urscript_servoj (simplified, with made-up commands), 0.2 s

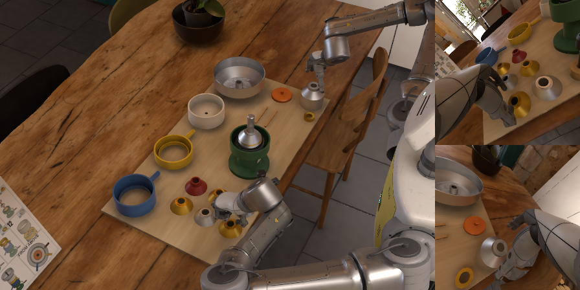R joints 69 122 -90 115 -117 59 -92, 375 -645 129, 0 0 -100, 42 -91 0, 104, tips 9 -11 133, 25 111 135, 7 113 135, -11 44 72. L joints 79 40 -94 128 34 -78 102, 536 -14 63, 0 0 -100, -97 26 0, 24, tips 15 -23 122, 17 -79 124, 7 -47 80, -11 -44 72. Torso joints 642. Base. Camera 314 924 1396, 18 -67 -72, -97 -25 -1
right: servoj([1.1960, 2.1367, -1.5758, 2.0132, -2.0396, 1.0245, -1.5998])
right: rq_move(0)
right: set_thumb([0.009, -0.011, 0.133])
right: set_index([0.025, 0.111, 0.135])
right: set_middle([0.007, 0.113, 0.135])
right: set_ring([-0.011, 0.044, 0.072])
left: servoj([1.3806, 0.6910, -1.6396, 2.2402, 0.5957, -1.3610, 1.7736])
left: rq_move(196)
left: set_thumb([0.015, -0.023, 0.122])
left: set_index([0.017, -0.079, 0.124])
left: set_middle([0.007, -0.047, 0.080])
left: set_ring([-0.011, -0.044, 0.072])
set_torso([0.642])
set_base([0.000, 0.000, 0.0000])

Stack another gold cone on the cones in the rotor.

right: servoj([1.1963, 2.1361, -1.5750, 2.0131, -2.0388, 1.0261, -1.6005])
right: set_thumb([0.009, -0.010, 0.133])
right: set_index([0.025, 0.113, 0.134])
right: set_middle([0.006, 0.113, 0.135])
left: servoj([1.3674, 0.6873, -1.6469, 2.2343, 0.5786, -1.3587, 1.7746])
left: rq_move(197)
left: set_thumb([0.015, -0.022, 0.122])
left: set_index([0.016, -0.079, 0.123])
left: set_middle([0.007, -0.047, 0.079])
left: set_ring([-0.011, -0.044, 0.071])
set_base([0.000, 0.000, -0.0002])
